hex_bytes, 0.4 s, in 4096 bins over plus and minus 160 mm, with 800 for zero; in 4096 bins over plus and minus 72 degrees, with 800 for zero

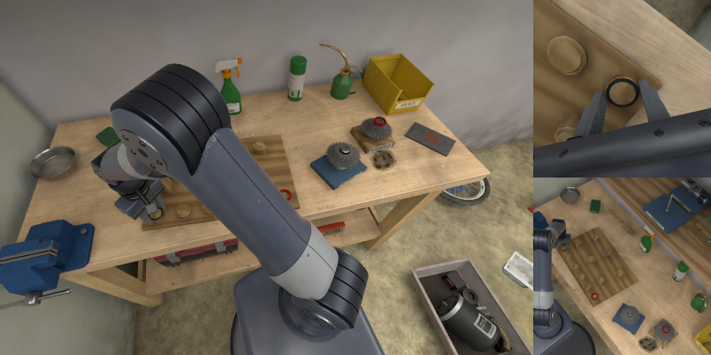R -322 631 317, -1 100 0, -47 -1 -88, 44. Camera 668, 0 82 57, 100 0 0

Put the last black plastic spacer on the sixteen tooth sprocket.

7F57F97F27E68007F4B24
